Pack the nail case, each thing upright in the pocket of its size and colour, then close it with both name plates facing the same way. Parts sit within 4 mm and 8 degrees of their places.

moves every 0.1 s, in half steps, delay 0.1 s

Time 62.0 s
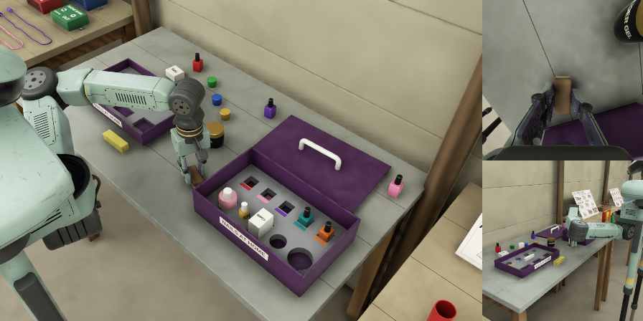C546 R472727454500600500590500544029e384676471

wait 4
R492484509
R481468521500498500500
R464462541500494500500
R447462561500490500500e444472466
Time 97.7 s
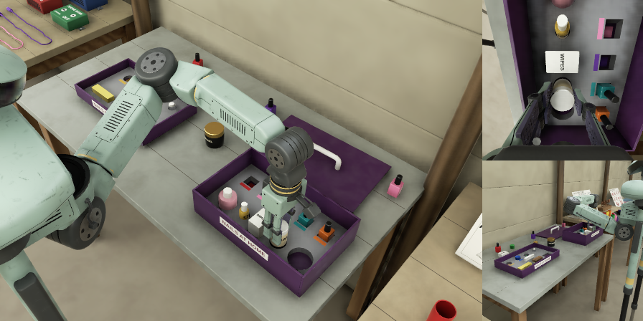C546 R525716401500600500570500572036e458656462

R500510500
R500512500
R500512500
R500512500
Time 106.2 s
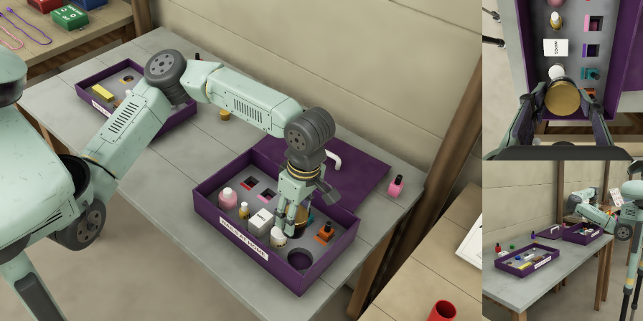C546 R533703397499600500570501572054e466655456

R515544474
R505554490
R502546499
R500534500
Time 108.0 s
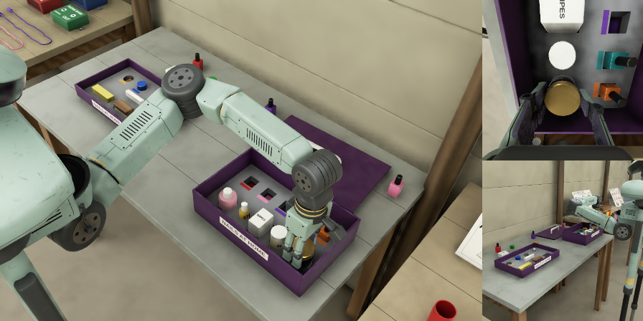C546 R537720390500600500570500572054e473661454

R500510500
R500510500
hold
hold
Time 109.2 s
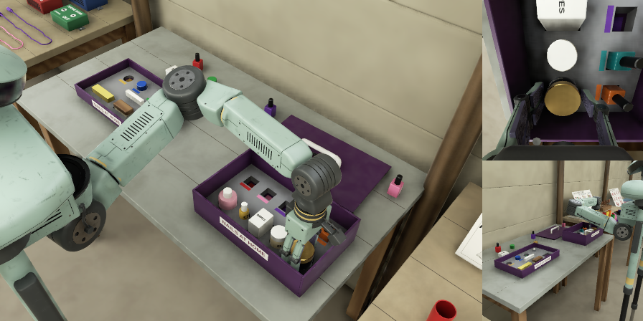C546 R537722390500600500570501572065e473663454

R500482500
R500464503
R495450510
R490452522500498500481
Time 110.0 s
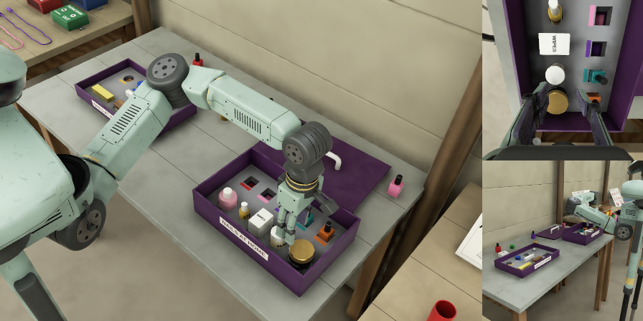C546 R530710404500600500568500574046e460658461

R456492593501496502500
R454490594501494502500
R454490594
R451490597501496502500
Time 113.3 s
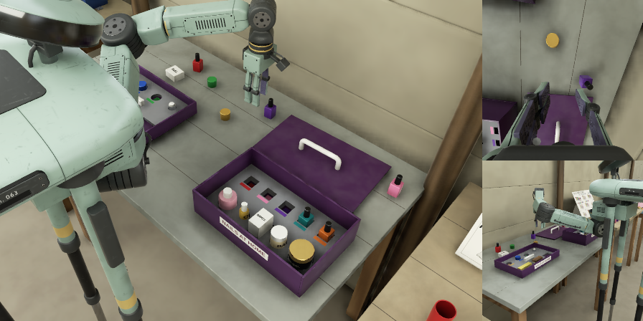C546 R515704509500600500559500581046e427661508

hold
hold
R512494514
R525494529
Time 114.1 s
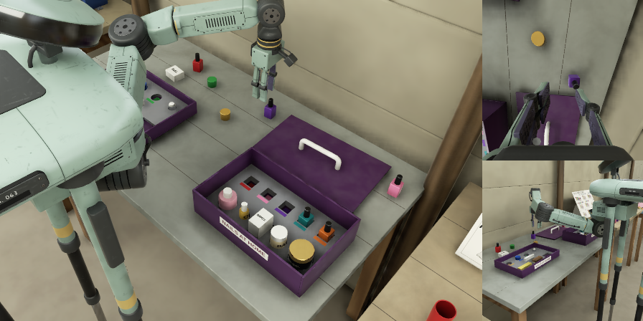C546 R522706517499600500558501581046e434662509

R516522518
R507508508
hold
hold
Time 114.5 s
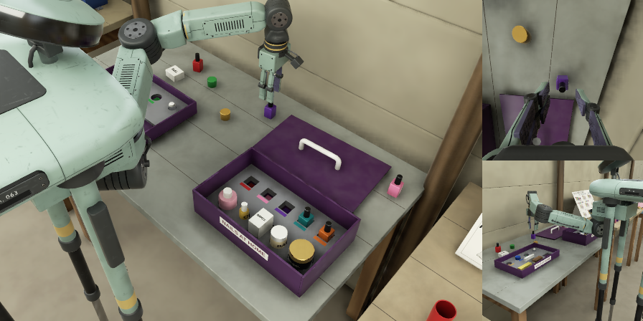C546 R526711522500600500558500582046e438665510

R499520498
R499540498499498498491
R497554500
R498550501500500500500
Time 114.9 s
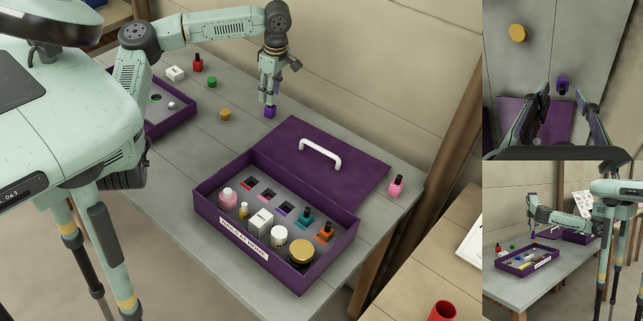C546 R526716522500600500557500582043e437668511

R500542500
R502530499
hold
R500504500
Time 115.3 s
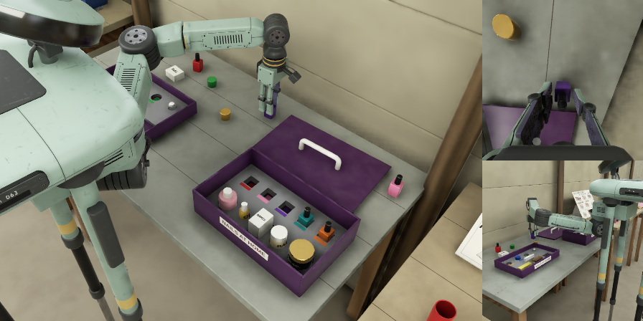C546 R526724522500600500557500582037e436671511

hold
R500500500500500500485
hold
hold
hold
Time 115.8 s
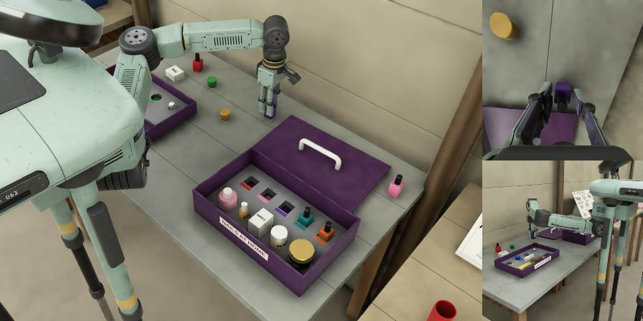C546 R526725522500600500557500582034e436671511

hold
hold
R500500500500500500494
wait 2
R501486489
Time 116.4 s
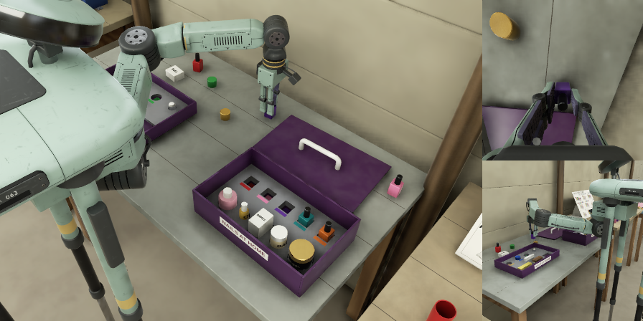C546 R526724522500600500557500582027e436671511

R503470473
R504462446500502500500
R504464422500504500500
R505468408500506500500
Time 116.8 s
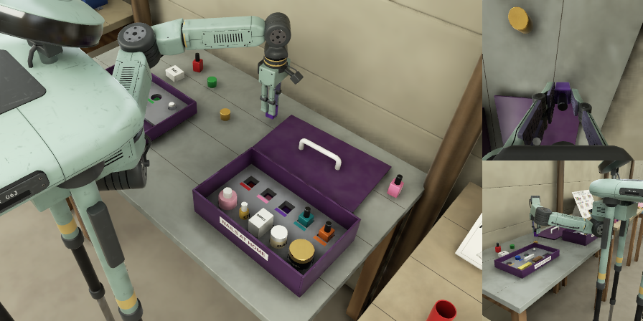C546 R526718511500600500558500581027e436667510

R507468401498506501500
R506468397498506501500
R506468397
R505468395497504500500
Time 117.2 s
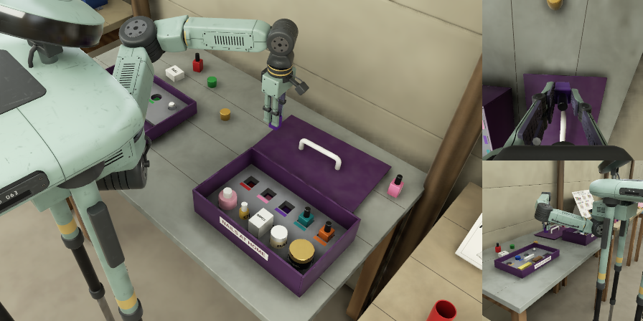C546 R527712493500600501561500579027e439663509

R508466396497506500500
R506468397498506501500
R508468396500506500500
R506468394
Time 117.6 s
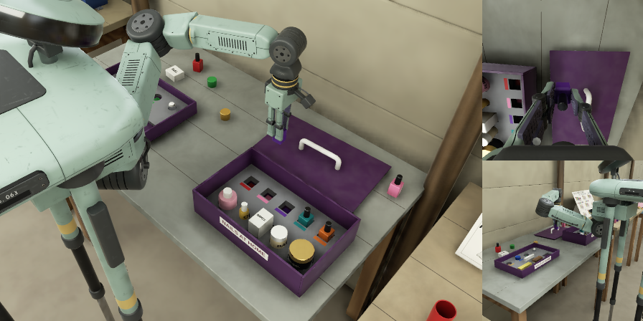C546 R529705471500600500564500577027e445657507

R506470397497504500500
R509476394497506500500
R508488393498506501500e570496480
R506502400500506500500e575514483
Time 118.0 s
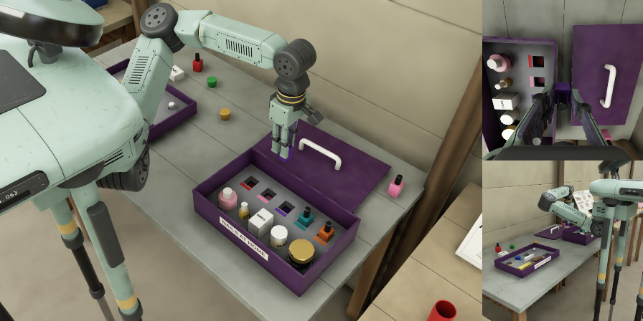C546 R530700447500600500567500574027e460650501

R506516405e571514481
R505534420497504500500
R504550434
R503558461
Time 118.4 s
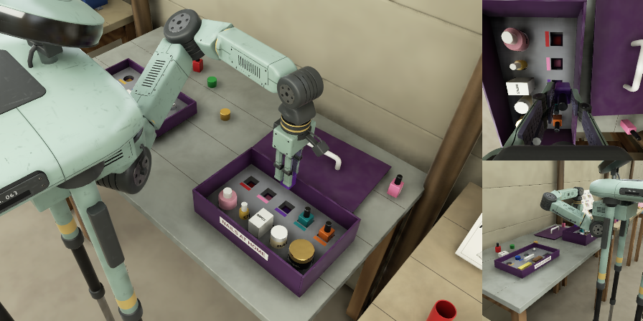C546 R531704431500600500569500572027e470652498

R501558480
R500548494500502500500
R502534499
R500516500
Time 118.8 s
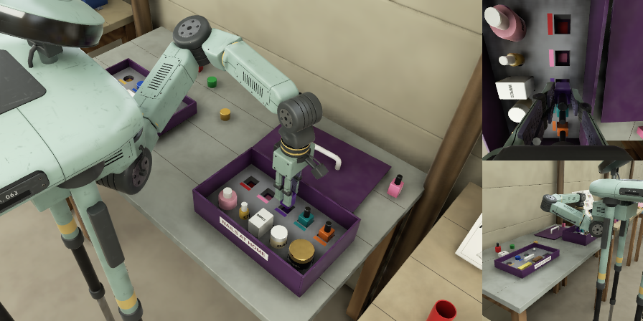C546 R532715427499600500570501572027e475656497

hold
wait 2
R500500500
R500502500
R500504500
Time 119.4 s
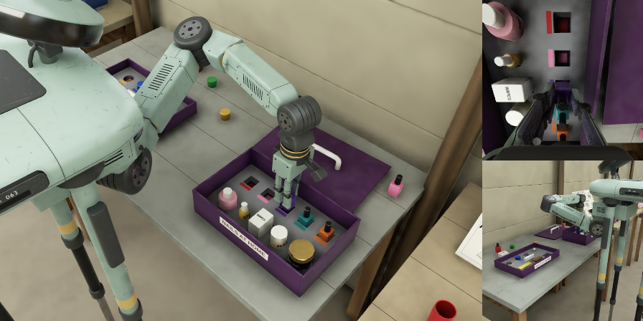C546 R532717427500600500570501571027e476657498

R500508500
R500510500
R500512500
R500512500
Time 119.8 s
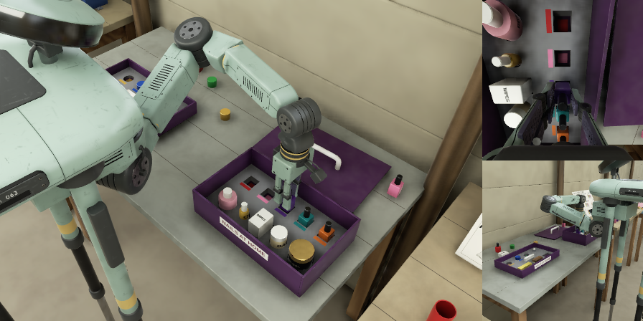C546 R532718427499600500570501571027e476657498

R498512501
R498510501
R500510500
R500512500
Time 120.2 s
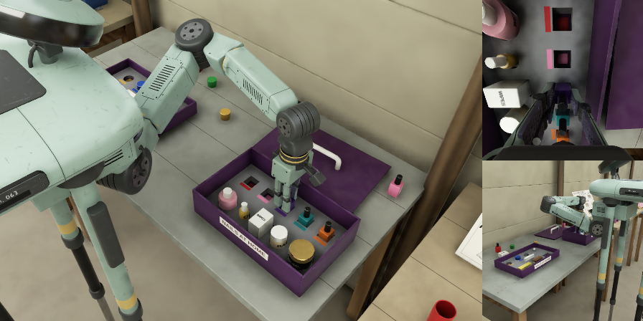C546 R531721427500600500570500572027e476658498

R500512500
R500508500
hold
hold
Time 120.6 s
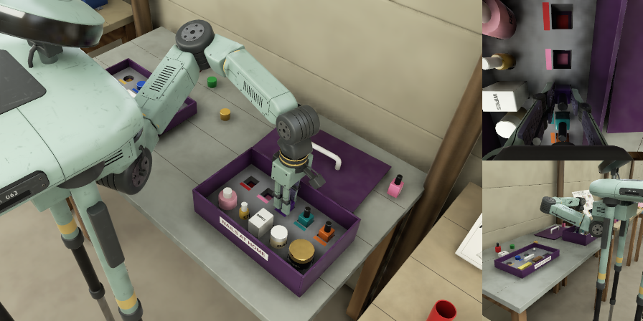C546 R531723427500600500570500572027e476659498

R500500500500498500510
hold
R500500500500500500500
hold
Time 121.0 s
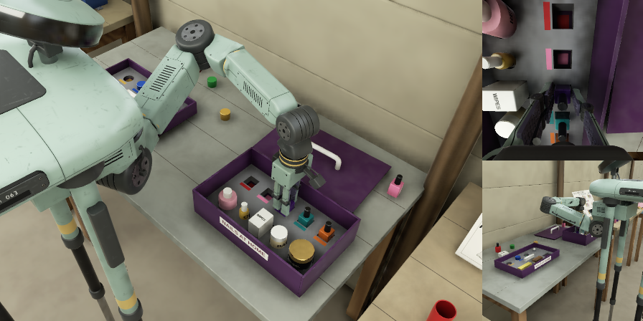C546 R531723427500600500569500572037e476659498

hold
hold
R500480500
R500456500
R500432503
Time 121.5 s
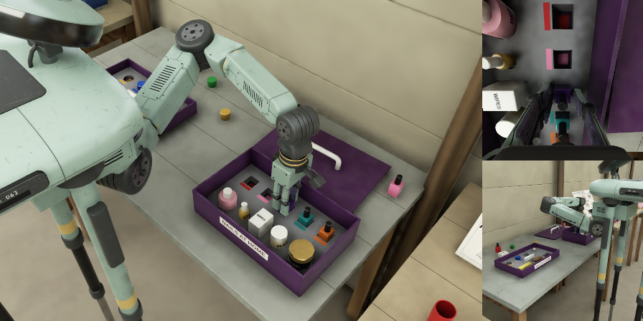C546 R531722427500600500570500572037e476659498

R497424508
R489438528
R481462551500500500513
R470484579
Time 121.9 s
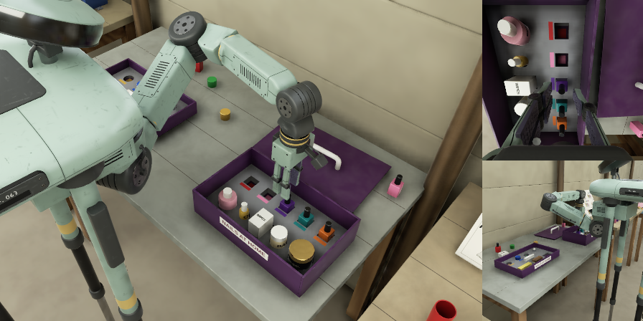C546 R530707431500600500570500572037e469653499

R463496598
R458502607
R456502609
R458502610
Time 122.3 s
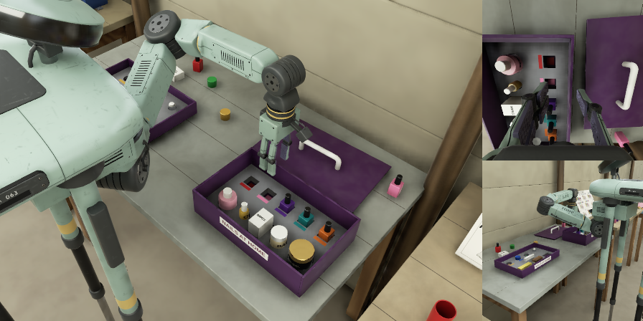C546 R523706448500600499570500572050e454657505

R458502610
R458504610e410514506
R458506607e410496496
R458510607
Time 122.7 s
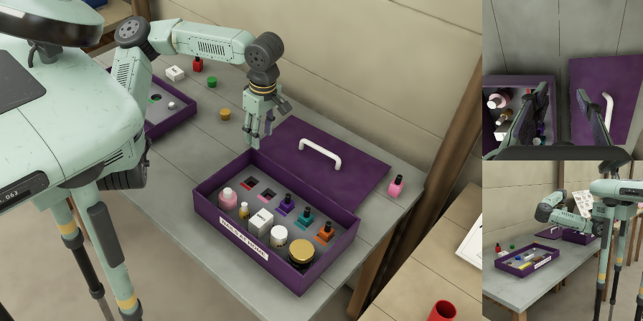C546 R513706474500600499570500572050e429663509

R458512607
R458514610e430496486
R459514609e437486483
R458514605
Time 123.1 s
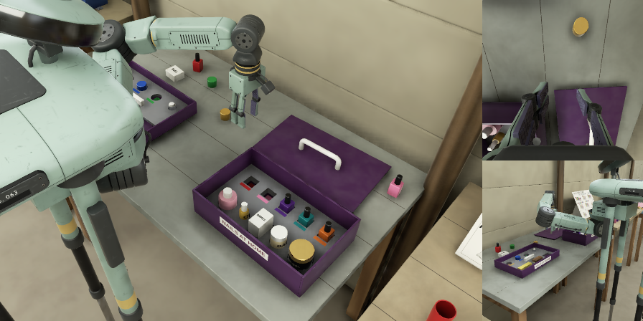C546 R504709497500600499570501572050e415663507

R459516606
R458516610
R458514607
R458514607503498500500
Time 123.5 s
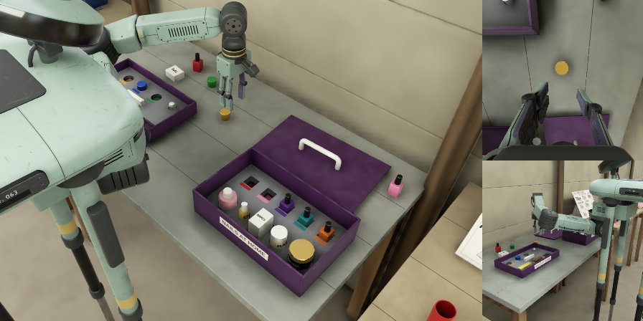C546 R496712519500600499570501572050e407668506

R461514605
R462514606
R461516608
R463514598
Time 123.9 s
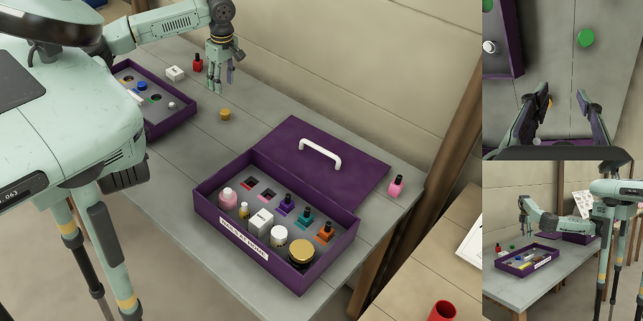C546 R487715541500600499569500572050e406671506

R466512590
R475514572
R483514554
R491510529
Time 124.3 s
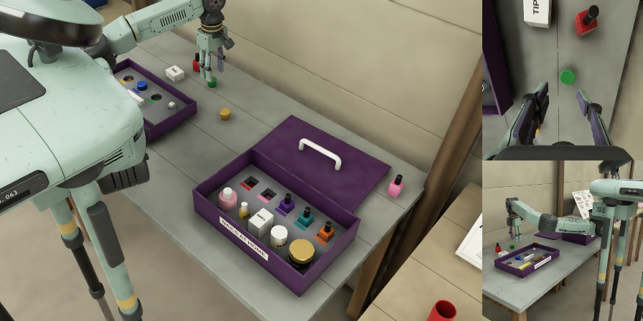C546 R480718558500600499569500572050e408673507

hold
hold
hold
R503520500500500500491
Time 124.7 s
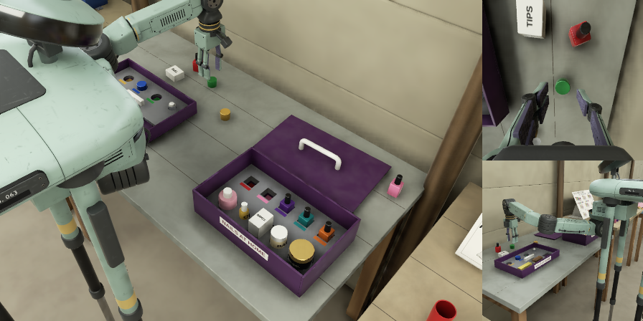C546 R479719561500600500569500572050e408673507

R501540502
R500546500
R500534500
R500520500
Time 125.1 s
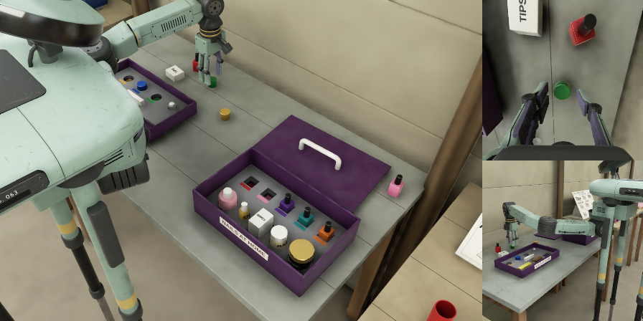C546 R479726561500600500569500572050e407677507

hold
hold
R500498500500500500485
hold
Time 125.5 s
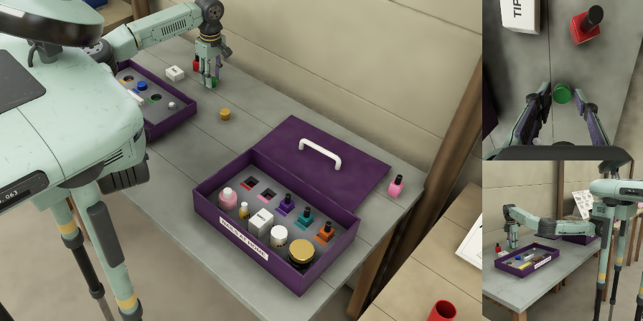C546 R479728561500600500569500572040e407677507

hold
hold
hold
R500500500500500500495
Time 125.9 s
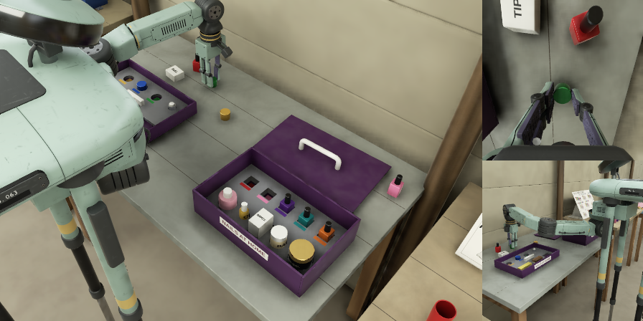C546 R479727561500600500569500572030e407677507

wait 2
R490484495
R480470489
R459460477
R442458466
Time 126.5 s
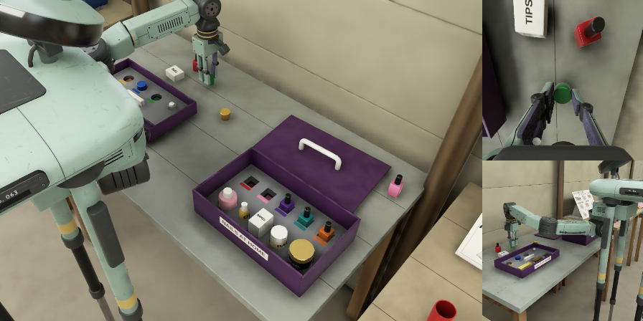C546 R477723559500600500569500572030e405676507

R425454459
R418456454e427456452
R414460452498500501500e425454443
R413466451
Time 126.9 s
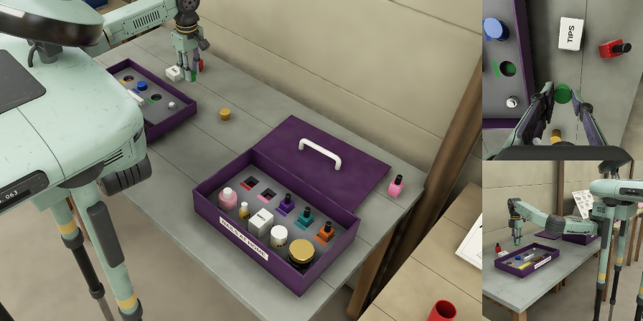C546 R459713549500600501569499572030e387667496

R412476449
R410488451
R424504457
R444518469
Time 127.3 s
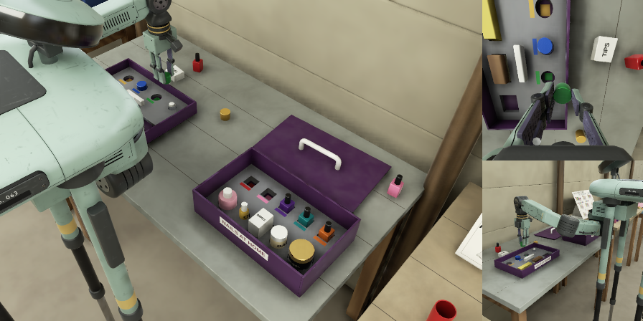C546 R443710540500600501569499572030e375666486

R467536481
R482546492
R495544497
R499532498
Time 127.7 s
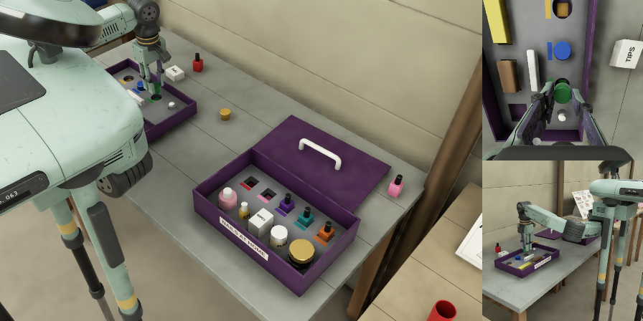C546 R437718537500600500569500572030e368670480

R500516500
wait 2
R500500500
hold
R500502500
R500504500
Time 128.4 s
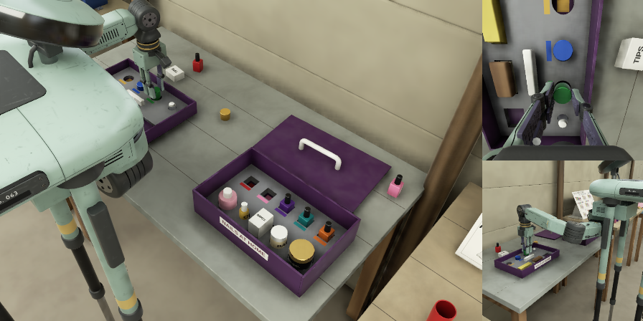C546 R437721537500600500569500572030e368672480

R500508500
R500510500
R500512500
R500512500
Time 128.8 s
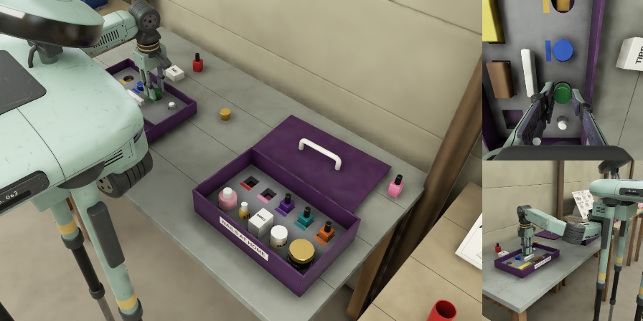C546 R437722537500600500569500572030e368673480

R500512500
R498508501
hold
hold
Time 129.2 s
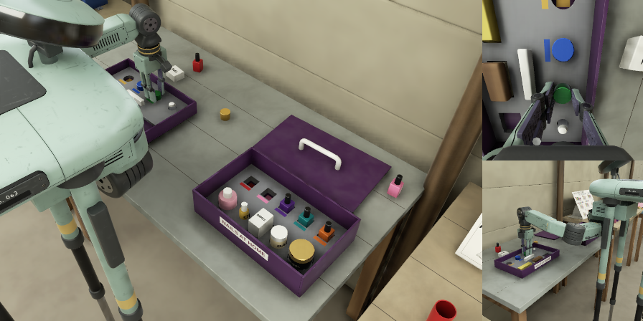C546 R437724537500600500569500572030e367674480

hold
R500502500500500500511
hold
hold
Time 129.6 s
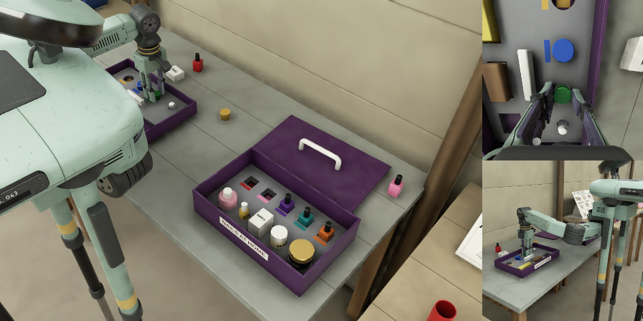C546 R436725537500600500569500572035e367674480

hold
hold
hold
R501478502
R503458503
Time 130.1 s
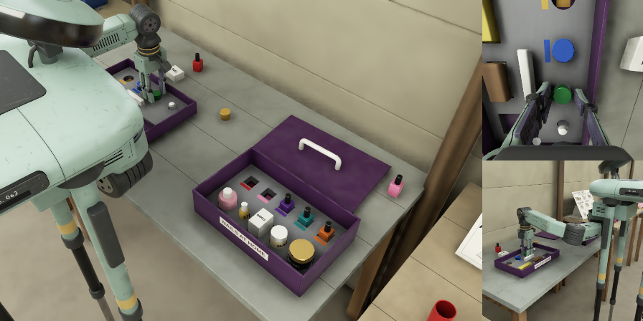C546 R436724537500600500569500572041e367674480

R509448513500496500500
R518454527500492500505
R535466557500486500500
R552482579500480500500
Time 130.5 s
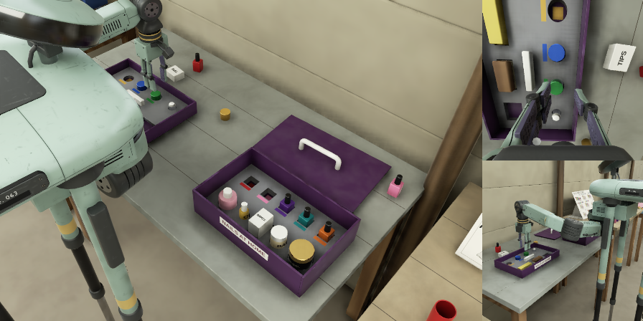C546 R439714541500600500566500575042e371669482

R562490594500474500500
R564490598501472502500
R564490598501472502500
R562492597503474500500
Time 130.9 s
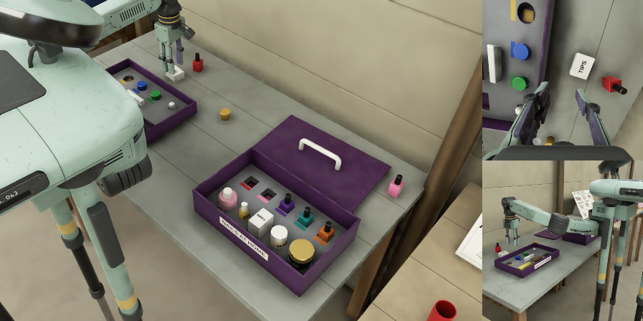C546 R452712560500600499551501586046e387666495

R557494591503476500500
R553496583503478500500
R543500568504482502500
R532504552504486502500
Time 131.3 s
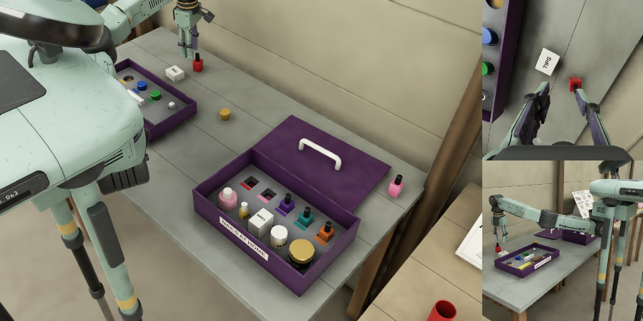C546 R464710580500600499535501594046e414666507

R516504528
hold
hold
hold
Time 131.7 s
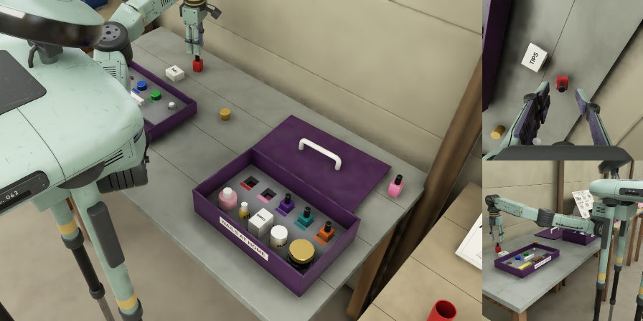C546 R466711583499600500532501595046e419666509

hold
hold
R498500501
hold
R500500503
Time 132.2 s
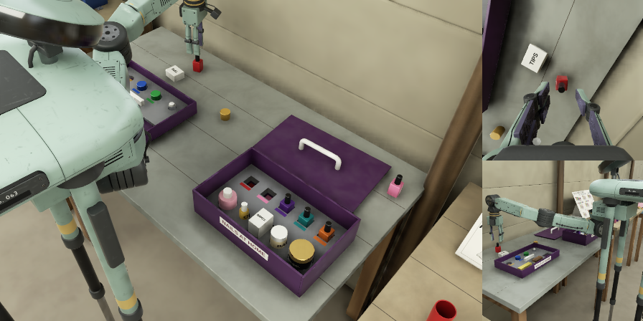C546 R466711583499600500532500595046e419666508

hold
R500500500
hold
R499510498500502500500
R499528496500506500500
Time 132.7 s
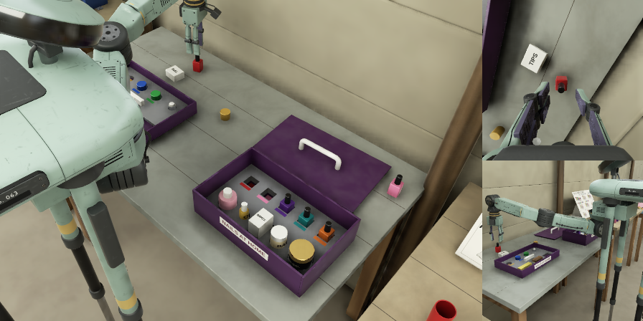C546 R466711584499600500532500595046e419666509

R499544496500506500491
R500554497500504500500
R502552499
R500538500
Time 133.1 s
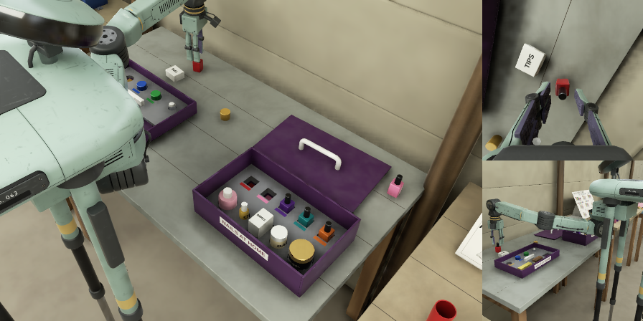C546 R466720583499600500536500593037e416671509

R500522500
R500508500
R500502500
hold
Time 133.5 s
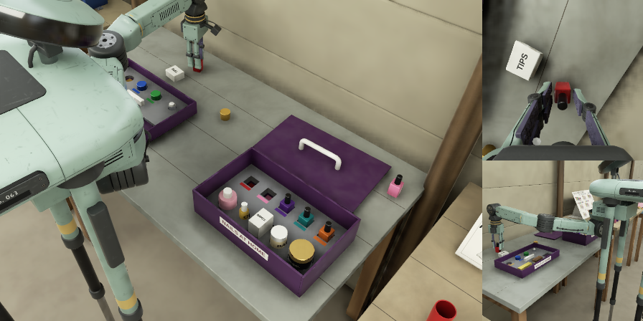C546 R466724583499600500536500593037e415673509

R500500500500500500485
hold
hold
hold
